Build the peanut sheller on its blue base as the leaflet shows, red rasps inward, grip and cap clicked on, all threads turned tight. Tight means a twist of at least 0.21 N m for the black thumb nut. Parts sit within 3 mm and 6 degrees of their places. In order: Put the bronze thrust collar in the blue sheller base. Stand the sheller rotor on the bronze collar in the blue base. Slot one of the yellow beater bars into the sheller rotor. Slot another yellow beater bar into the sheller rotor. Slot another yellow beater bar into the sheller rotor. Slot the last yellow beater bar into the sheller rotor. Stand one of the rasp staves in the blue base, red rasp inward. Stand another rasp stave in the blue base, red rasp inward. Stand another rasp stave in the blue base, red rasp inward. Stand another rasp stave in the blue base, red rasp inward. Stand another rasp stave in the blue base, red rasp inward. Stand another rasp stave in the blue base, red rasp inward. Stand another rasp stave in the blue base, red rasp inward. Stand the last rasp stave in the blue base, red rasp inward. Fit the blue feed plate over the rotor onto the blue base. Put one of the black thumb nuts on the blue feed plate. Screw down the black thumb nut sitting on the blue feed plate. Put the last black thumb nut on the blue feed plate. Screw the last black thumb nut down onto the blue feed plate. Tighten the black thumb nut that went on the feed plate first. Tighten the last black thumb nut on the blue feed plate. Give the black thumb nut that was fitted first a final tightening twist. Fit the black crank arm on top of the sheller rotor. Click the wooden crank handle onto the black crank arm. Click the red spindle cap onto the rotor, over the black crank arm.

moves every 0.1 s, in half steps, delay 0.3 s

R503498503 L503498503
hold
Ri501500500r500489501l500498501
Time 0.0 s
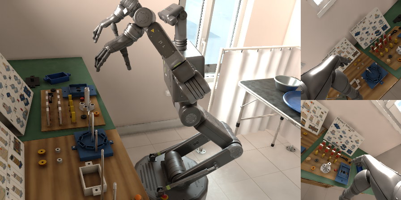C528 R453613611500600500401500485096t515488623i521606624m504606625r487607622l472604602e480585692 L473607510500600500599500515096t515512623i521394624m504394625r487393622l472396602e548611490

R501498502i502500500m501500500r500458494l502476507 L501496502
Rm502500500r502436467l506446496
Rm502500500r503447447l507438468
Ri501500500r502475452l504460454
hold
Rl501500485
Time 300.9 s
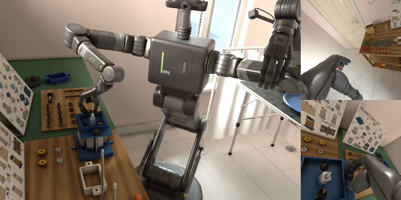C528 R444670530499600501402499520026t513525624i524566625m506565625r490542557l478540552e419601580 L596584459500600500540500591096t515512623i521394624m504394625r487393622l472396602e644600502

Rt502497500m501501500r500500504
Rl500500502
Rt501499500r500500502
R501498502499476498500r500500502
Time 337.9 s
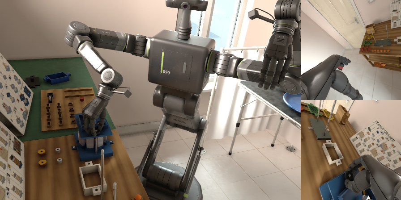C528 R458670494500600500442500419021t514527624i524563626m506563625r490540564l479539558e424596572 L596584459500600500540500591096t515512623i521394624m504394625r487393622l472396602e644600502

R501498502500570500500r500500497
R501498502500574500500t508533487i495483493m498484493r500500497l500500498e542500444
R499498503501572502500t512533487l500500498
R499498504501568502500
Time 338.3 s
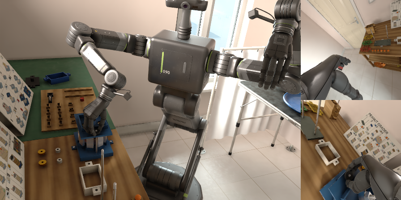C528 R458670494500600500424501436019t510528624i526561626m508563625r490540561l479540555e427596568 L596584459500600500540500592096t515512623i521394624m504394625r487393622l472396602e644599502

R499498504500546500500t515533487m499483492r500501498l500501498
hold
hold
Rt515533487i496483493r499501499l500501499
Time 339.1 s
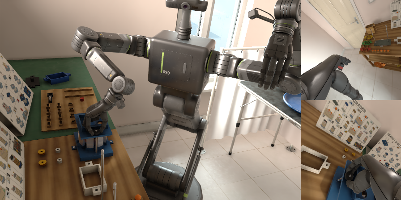C528 R458671494500600500402500482020t509528624i525561626m508563625r490541556l478541551e436597557 L596584459500600500540500591096t515512623i521394624m504394625r487393622l472396602e644600502

Rt500498500i500502500m500501500
Rt501498500i499502500m500502500
Rt501498500i500502500m500502500
Rt503494500i500510499m499508499r499500503l500500501
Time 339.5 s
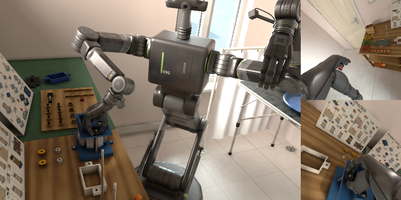C528 R458670494500600500402500482023t509526624i526563626m508565626r491540557l478541551e436597557 L596584459500600500540500591096t515512623i521394624m504394625r487393622l472396602e644600502

R499498503t504496500i499510499m499506499r499499504l501499505
Rt504498501m499504500r499500507l501499504
Rt503500500i499501500r500501504l501498504
Rt502501500r500501503l500499504
Rr500500502
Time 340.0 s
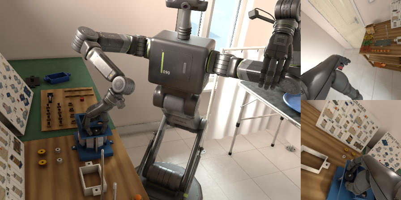C528 R458671494500600500402500482035t511521624i525571625m507571625r490540559l478540552e436597557 L596584459500600500540500591096t515512623i521394624m504394625r487393622l472396602e644600502

R499498503500478500500r500500502l500501503e490490514
R499498503500436500500l500500501
R497498503500404500500r500500501l500500501
R497498505500394500500e445498576
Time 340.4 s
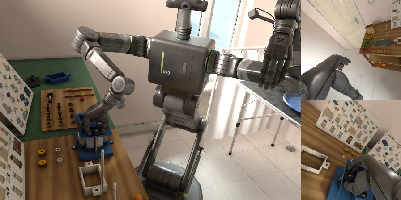C528 R458670494500600500402500482036t514522624i524572625m507572625r490540564l479538558e436597557 L596584459500600500540500591096t515512623i521394624m504394625r487393622l472396602e644600502

R499496503499414498500
R501496502497452499500
hold
R501500502
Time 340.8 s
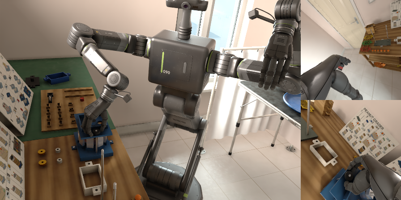C528 R458671494500600501426501433036t514522624i524572625m507572625r490540566l478539559e427596567 L596584459500600500540500591096t515512623i521394624m504394625r487393622l472396602e644599502

Rt500504500i500496500m500495500
hold
R497498503500500500500i500496500m500495500
Rt500503500i500496500m500495500
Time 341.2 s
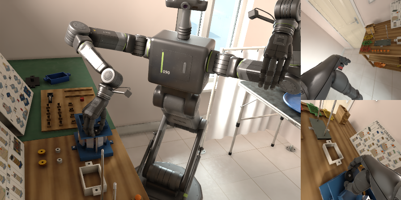C528 R458670494500600500442500419036t515522624i524572625m507572625r490540566l478539559e424596572 L596584459500600500540500591096t515512623i521394624m504394625r487393622l472396602e644600502

R499498503t500499500i500496500m500495500
Ri500496500m500495500
Ri500496500m500500499
Rt500499500i500496500m500500499
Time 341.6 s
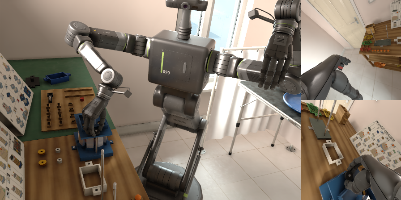C528 R458670494500600500442500419027t515525624i524567625m507566625r490540566l478539559e424596572 L596584459500600500540500591096t515512623i521394624m504394625r487393622l472396602e644600502

Rt500501500i499500500m500498499
Rt501513498i499495499m499492498r500500499l501501499
Rt502520495i498491497m499489496r500500497l501501497
Rt501516496i499492497
R499498503500516500500t501518495i498491497m500489496r500500497
R499498503500542500500t502521493i498489496m500487495r500500497l500500498
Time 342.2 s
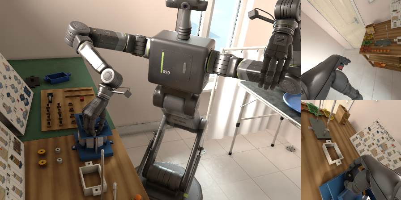C528 R458670494500600500442500419024t515525624i524564626m506564625r490540566l478539559e424596572 L596584459500600500540500591096t515512623i521394624m504394625r487393622l472396602e644600502

R499498503500564500500t502523492m499486494l500500498e537494447
R499498504500572500500t504526491i498488496m499484493r500500497l500500498
R499498504501574502500t507529489i498487495m499482492r500500497l500501498
R497498505501574502500t510529489i497486495m499482491l500501498
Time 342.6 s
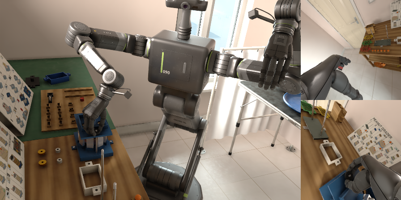C528 R458670494500600500432500427022t514527624i524563625m507564626r490540562l479540556e426596569 L596584459500600500540500592096t515512623i521394624m504394625r487393622l472396602e644600502

R499496504500558500500t513529489r500501497l500501498e533504461
R501496502500532500500i497486495l500501498
hold
Rt516529489i497486495m500484493r499501499l500501499
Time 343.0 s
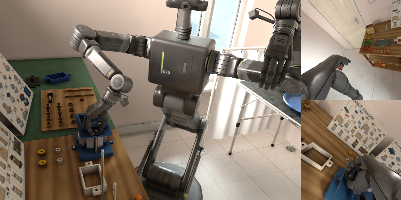C528 R458671494500600500405500469018t508529623i524562625m507562625r490540559l479540553e433597559 L596585459500600500540500591096t515512623i521394624m504394625r487393622l472396602e644600502

hold
Rt513522493i497489496m501488495
Rt505508499i499496499m500496499r501500500
Rt500499500i500501500m500501500
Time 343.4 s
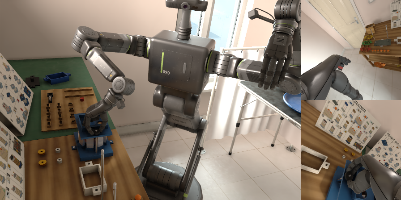C528 R458671494499600500402500482017t507529623i524562625m505562625r490541557l478542552e436597556 L596584459500600500540500591096t515512623i521394624m504394625r487393622l472396602e644600502

Rt500499500
Rt500498500i500502500m500502499
Rt501498500i500502500
Rt502495500i500506500m500506499r500499502l500499501
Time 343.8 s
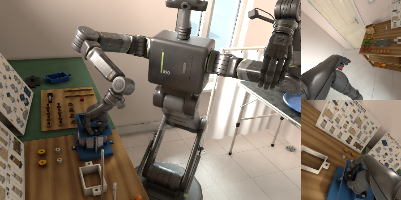C528 R458670494499600500402499482020t506528623i525562625m505563626r491541557l478542551e436597556 L596584459500600500540500591096t515512623i521394624m504394625r487393622l472396602e644600502

Rt505494501i500507500m500508500r500498503l500498503
Rt506496501i499506500m501507500r499499506l501498505
Rt506498501m501503500l500499504
Rm501500500r499499503l500500502
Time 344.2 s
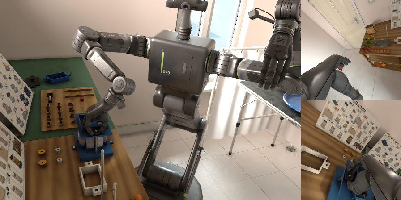C528 R458670494500600500402500482026t507526623i525566625m505566625r491541557l478542551e436597556 L596584459500600500540500592096t515512623i521394624m504394625r487393622l472396602e644600502

Rr500500502l500500502
R499498503499492498500r500500502
R499498503499458498500
R497498503500418500500t501501500r500500502l500500502e457488555
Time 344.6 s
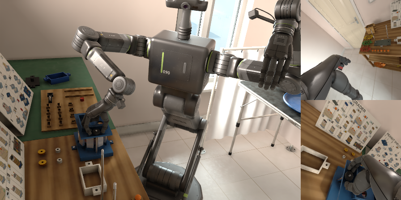C528 R458670494500600501402500482036t514521624i524572625m506572625r490540563l478540556e436597556 L596584459500600500540500591096t515512623i521394624m504394625r487393622l472396602e644600502

R497498505500396500500
R497498505500398500500r500501501
R499498503499432498500l501499501
hold
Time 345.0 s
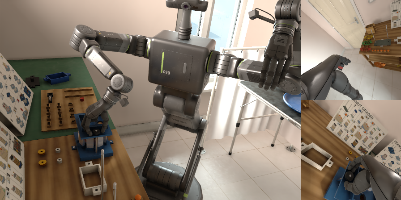C528 R458670494500600501410500456036t514521624i524572625m506572625r490540565l478540558e432596562 L596585458500600500540500591096t515512623i521394624m504394625r487393622l472396602e644600502

hold
R501498502498500501500t500502500i500498500m500498500
Rt500504500i500496500m500496500
Rt500504500
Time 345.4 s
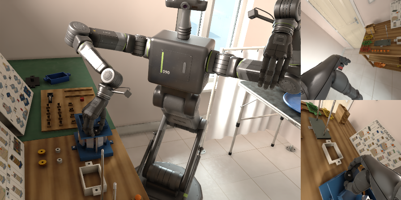C528 R458670494500600501442501419035t515522624i524572625m506572625r490540566l479539560e424597572 L595584459500600500540500591096t515512623i521394624m504394625r487393622l472396602e644600502

Rt500504500i500496500m500496500
Rt500499500i500496500m500496500
Ri500496500m500496500
Ri500496500m500496500
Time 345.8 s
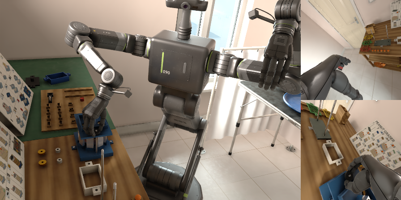C528 R458670494500600500442500419029t515525624i524569625m506569625r490540566l479539560e424597572 L596584459500600500540500591096t515512623i521394624m504394625r487393622l472396602e644600502

Ri500496500m500496500
Rt500501500i500501500m500501500
Rt501513497i499495498m500495498r500500499l500500499
Rt502526492i498489496m500490495r500500497l500500497
Rt503533487i498484494m499485493l501500497
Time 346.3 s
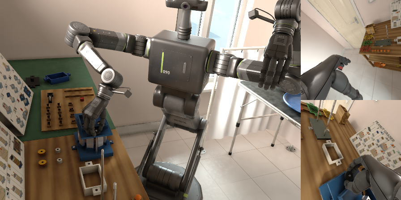C528 R458670494500600500442500419025t515524624i524564625m506564625r490540566l479539560e424597572 L596584459500600500540500591096t515512623i521394624m504394625r487393622l472396602e644600502

R499498503500504500500t502531488m499485493r500500497
R499498503500528500500i498484494m499484493r500500497l501501497e516490478
R499498503500556500500
R499498503500570500500i497485495r500500497
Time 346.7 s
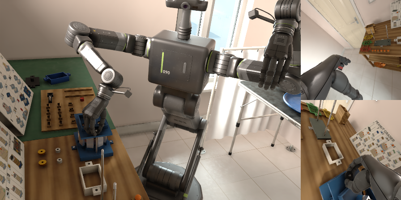C528 R458670494500600500442500419021t516528623i524563625m506563624r490540563l479539557e424597572 L596584459500600500540500591096t515512623i521394624m504394625r487393622l472396602e644600502

R497498503500574500500t506530488r500500497l500500498
R497498505500574500500e542502448
R497498505501568502500t512530488r500501497l500500498
R496498508503544501500t515529489m500483492l500501498
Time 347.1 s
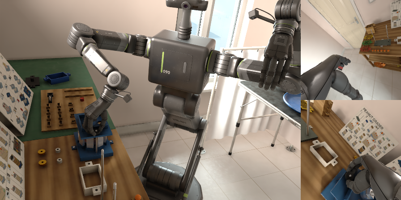C528 R459671493500600500416500446019t510529623i525561624m505564625r490540560l479540554e429596565 L596585458500600500540500592096t515512623i521394624m504394625r487393622l472396602e644599502

R496498508502520499500
Rt517529489m500482492r499501499
Rt518530488l500501499
hold
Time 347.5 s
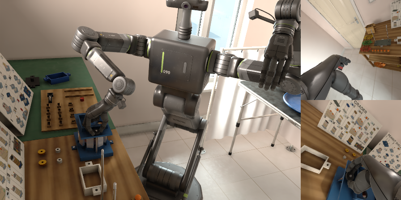C528 R458671493500600500402500481018t506529622i525560624m506564625r490541557l479540552e436597557 L596585458500600500540500592096t515512623i521394624m504394625r487393622l472396602e644599502

Rt509516496i497494498m499491496
Rt498500500i500499500m499500500r501500500l500499501
Rt498499500i500501500m499501500
R498498507t499499500i500502500m500501500
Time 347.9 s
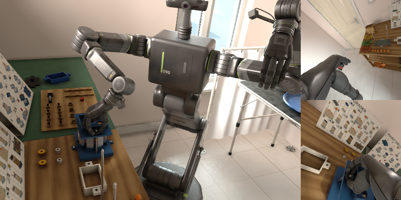C528 R458670493500600500402500482019t508529623i526560624m507564625r490542556l478542551e436597556 L596584459500600500540500591096t515512623i521394624m504394625r487393622l472396602e644599502

Rt500499500i499502500m500502500
Rt500498500i499501500m500503500
Rt504494500i500507500m500506500r499500503l501500502
Rt506495501i499509500r499499504l500500503
Rt507497501i498508500r500497505l500499503
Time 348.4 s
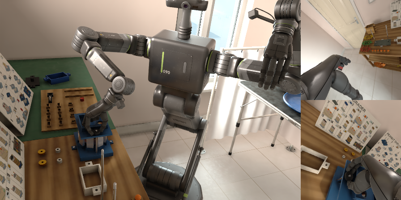C528 R458670494500600501402500483023t506527623i526563625m506566625r491542556l478540552e436597557 L596584459500600500540500591096t515512623i521394624m504394625r487393622l472396602e644599502

Ri498503500r500499506l500499505
hold
Rt502500500r500501503l501500504
R499498503500476500500r500500502
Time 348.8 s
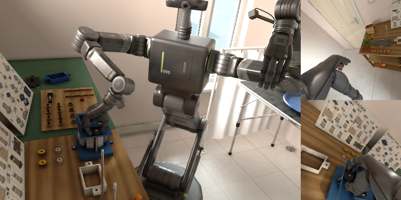C528 R458670494500600501402500482035t512522624i525572625m506572625r490540560l478540554e436597556 L596584459500600500540500591096t515512623i521394624m504394625r487393622l472396602e644599502

R498498501500436500500e467490541
R497498503499406498500
R497498505499392498500e441496581
R497496505497414499500
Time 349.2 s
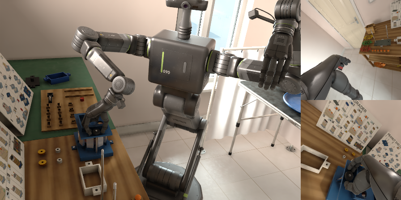C528 R458671494500600501403500477035t515522624i524572625m506572625r490540565l479539559e435597557 L596585459500600500540500591096t515512623i521394624m504394625r487393622l472396602e644599502

R499496503498452501500
hold
hold
Rt499504500i500496500m500495500
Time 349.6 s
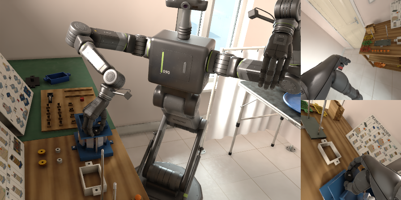C528 R458670494500600501437501423035t515522624i524572625m506572625r490540566l479539559e425596571 L595584459500600500540500591096t515512623i521394624m504394625r487393622l472396602e644599502

hold
Rm500495500
Rt500504500i500496500m500495500
Rt500499500m500495500
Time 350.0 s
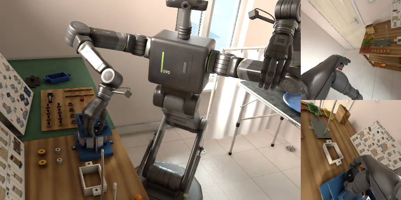C528 R458670494500600501442501419034t515522624i524571625m506571625r490540566l479539559e424596572 L596585458500600500540500592096t515512623i521394624m504394625r487393622l472396602e644599502

Rt500498500i500496500m500495500
Ri500496500m499500500
Ri500496500m500501500
Rt500502500i500501500m500499499
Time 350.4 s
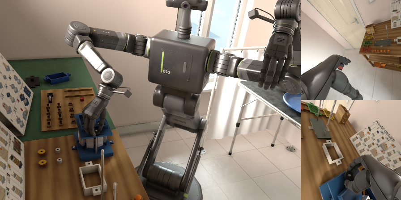C528 R458670494500600501442500419026t515524624i524565625m506564626r490540566l479539559e424596572 L596584459500600500540500591096t515512623i521394624m504394625r487393622l472396602e644599502

Rt501513497i499496498m500493497r500501499l500500499
Rt502520495i498492497m500489496r500500497l500500497
Rt502516496m500491497
R499498503500516500500t502518495i498491498m499490496r500500497
R501498502500542500500t503521493i499489497m499488495r500500497l501501498
R501498502500564500500t503523493l501501498e534494451
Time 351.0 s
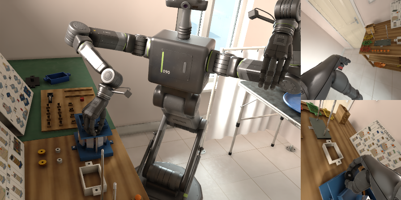C528 R458670494500600501442500419022t515527624i524564625m506563625r490540564l479540558e424596572 L596584459500600500540500591096t515512623i521394624m504394625r487393622l472396602e644599502

R499498503500572500500t506527491i498488496m499486494r500500497l501501498
R499498503500574500500t509530489i497488495m499483492r500500497l500500498
R497498505501574502500t512531488m499482492l500500498
R496498508501560502500i498490496m499480491r500501498l500500498e533506461
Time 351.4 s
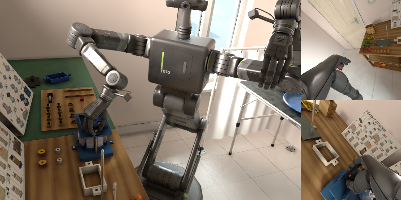C528 R458670494500600501420501440021t509527623i525562625m506564625r490540561l479540555e428596567 L596584459500600500540500592096t515512623i521394624m504394625r487393622l472396602e644599502

R497498510500532500500t513530488l500501498
hold
Rt515529489m499479490r499501499
hold
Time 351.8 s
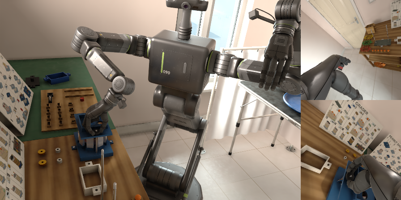C528 R459670493500600500402500480019t508529623i524560624m507566626r491541558l479541553e435597557 L596585458500600500540500592096t515512623i521394624m504394625r487393622l472396602e644599502

Rt512522493i497492497m499484493
Rt504508498i499497499m499494498r501500500
Rt499500500i500501500m500501500
Rt500499500i500501500m500502500
Rt500498500i500502500m500502500
Rt500498500i499501500m500503500
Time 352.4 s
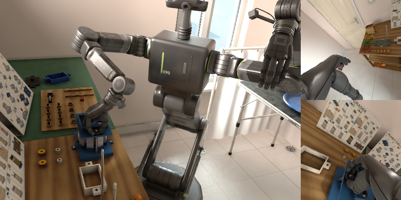C528 R459670493500600500402500481019t509529623i525561624m505565626r490542557l478541552e436597557 L596584459500600500540500591096t515512623i521394624m504394625r487393622l472396602e644599502

Rt501495500i499505500m500506500r499499502l500499501
Rt504494500i499507500l500499504
Rt505496501i499507501r499499506l500499503
R501498502500500500500t504499501m501501500
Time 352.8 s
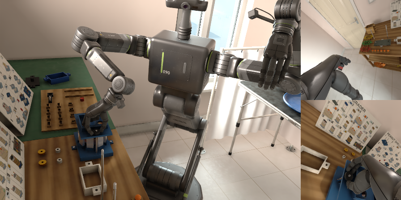C528 R458670494500600500402500482025t509526623i526564625m506567626r491542557l479541552e435597557 L596584459500600500540500591096t515512623i521394624m504394625r487393622l472396602e644600502

Rt503501501r500500503l501498503
R499498503i499500500r500500502l501498503
R499498503500494500500r500500502
R499498503500458500500r500500502l500500502
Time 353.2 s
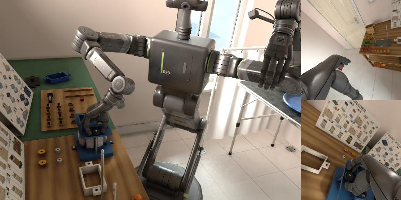C528 R458670494500600500402500482036t513521624i525572625m506572626r490540562l478540555e436597557 L596584459500600500540500591096t515512623i521394624m504394625r487393622l472396602e644600502

R499498503500418500500r500500502e455490555
R497498503499396498500
R497498503499396498500l500501501e445498580
R499498504498432501500
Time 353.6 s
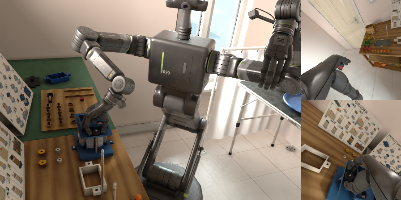C528 R458671494500600501404500472035t515522624i524572625m507572626r490540565l479538558e434597558 L596585459500600500540500591096t515512623i521394624m504394625r487393622l472396602e644600502

R501498502498472501500l500500501
hold
Rt500503500i500497500m500496500
Rt500505500i500495500m500494500
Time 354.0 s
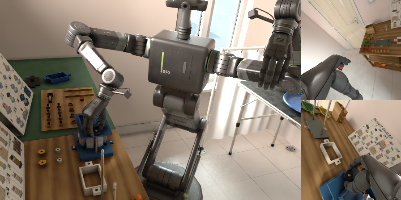C528 R458670494500600501440500420035t515522624i524572625m507572626r490540566l479539559e425596572 L595584459500600500540500591096t515512623i521394624m504394625r487393622l472396602e644600502

Rt500505500i500495500
Rt500505500i500495500m500494500
Rt500499500i500495500m500494500
Ri500495500m500494500
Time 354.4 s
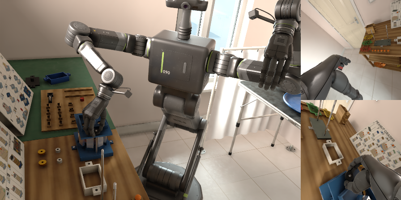C528 R458670494500600501442500419030t515524624i524569625m507569626r490540566l478539560e424597572 L596585459500600500540500591096t515512623i521394624m504394625r487393622l472396602e644600502

R499498503t500507498i500497499m499496498
Rt502522494i499493498m499492496r500501498l501501498
Rt503534488i498488495m499487493r500500497
Rt504535486i498485494m499485492l501500497
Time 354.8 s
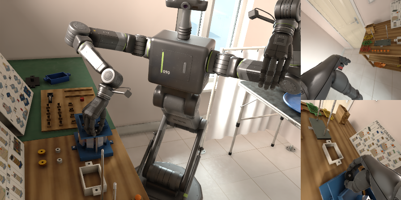C528 R458670494500600500442500419025t515524625i524564626m507564626r490540566l478539560e424596572 L596584459500600500540500591096t515512623i521394624m504394625r487393622l472396602e644600502

R498498501500504500500t504534486i497483494m499484492r500500497l500500497
R498498501500528500500r500500497
R498496501500556500500m500484493r500500497l500500498
R498496501500572500500t506533486r500500497l501501498e537494447
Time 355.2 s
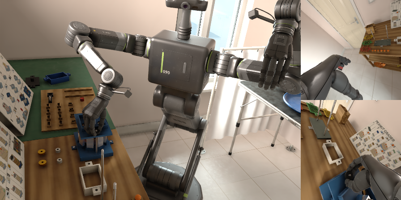C528 R458671494500600500442500419020t514529624i524564625m506563625r490540564l479540558e424597572 L596584459500600500540500591096t515512623i521394624m504394625r487393622l472396602e644600502

R497498503500574500500t510533486l501501498
R497498505501574502500t514534486i498486495m499482492r500501497l500501498
R496496506501568502500
R496498508501546502500t519534486i498488495m497480491l500500498
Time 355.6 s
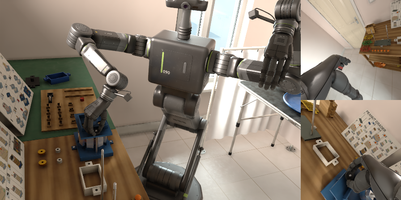C528 R459671493501600500420501440020t508529624i523562625m507564626r490540560l479540555e429597565 L596585459500600500540500592096t515512623i521394624m504394625r487393622l472396602e644600502

Re513498487
R495498510502506499500i497490496m497478490r499501499l500501499
hold
Rt514533486i496487495m500480491l500501499
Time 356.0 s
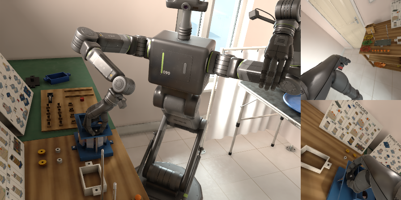C528 R459670493500600500402499480019t508529624i524559624m508566626r490541558l479541552e435598557 L596585458500600500540500592096t515512623i521394624m504394625r487393622l472396602e644600502

Rt507518495i498493498m499490496
Rt499500500i500499500m499500500r501499500l500499500
Rt499499500i500501500m500501500
Rt500499500m500502500
